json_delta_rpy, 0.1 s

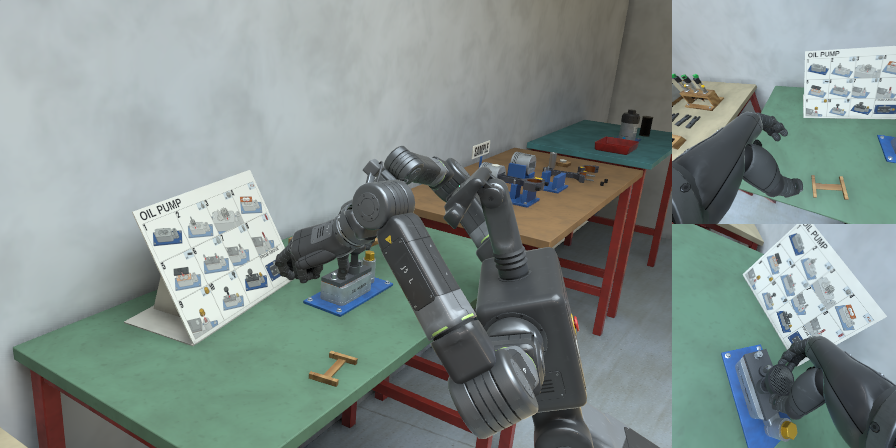R 485 -127 137, 0 0 -100, 95 30 0, 42, tips 14 18 124, 23 75 125, 5 74 125, -10 43 56, -22 42 50. L 458 331 259, 8 -50 -87, -99 -17 1, 70, tips 15 -4 125, 24 -89 126, 6 -89 126, -10 -40 66, -22 -39 60. Base. Camera 190 1350 714, 21 -92 -33, -97 -24 5

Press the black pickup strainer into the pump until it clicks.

{"right": {"position": {"x": 0.1, "y": 0.0, "z": 3.5}, "grip": 0.28}}
